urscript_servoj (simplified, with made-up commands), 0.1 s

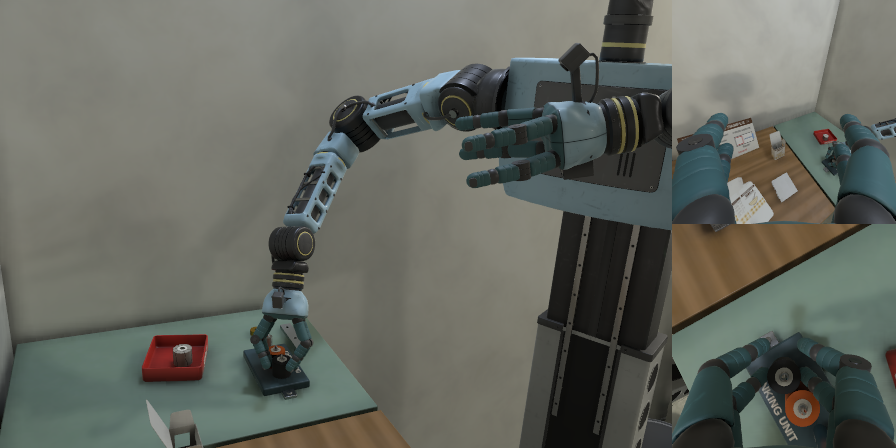R joints -25 76 -18 98 84 -27 57, 367 -407 52, 36 25 -90, 58 -82 0, 27, tips 18 -22 131, 19 22 131, -19 23 131, -19 -23 132. L joints 38 33 -33 138 -130 58 -71, 439 -23 512, 54 -81 -22, -83 -56 3, 112, tips 19 66 131, 19 -66 131, -19 -66 131, -19 66 131. Torso joints 845. Camera 1020 292 620, -72 -63 -30, -67 74 4
right: servoj([-0.4405, 1.3301, -0.3190, 1.7179, 1.4627, -0.4647, 0.9919])
right: rq_move(192)
right: set_thumb([0.018, -0.022, 0.131])
right: set_index([0.019, 0.022, 0.131])
right: set_middle([-0.019, 0.023, 0.131])
right: set_ring([-0.019, -0.023, 0.132])
left: servoj([0.6704, 0.5823, -0.5769, 2.4087, -2.2760, 1.0180, -1.2472])
left: rq_move(0)
left: set_thumb([0.019, 0.066, 0.131])
left: set_index([0.019, -0.066, 0.131])
left: set_middle([-0.019, -0.066, 0.131])
left: set_ring([-0.019, 0.066, 0.131])
set_torso([0.845])

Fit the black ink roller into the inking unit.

right: servoj([-0.4318, 1.3181, -0.3246, 1.7107, 1.4541, -0.4706, 0.9898])
right: rq_move(193)
right: set_middle([-0.019, 0.009, 0.128])
right: set_ring([-0.019, -0.009, 0.128])
left: servoj([0.6718, 0.5806, -0.5782, 2.4060, -2.2764, 1.0180, -1.2479])
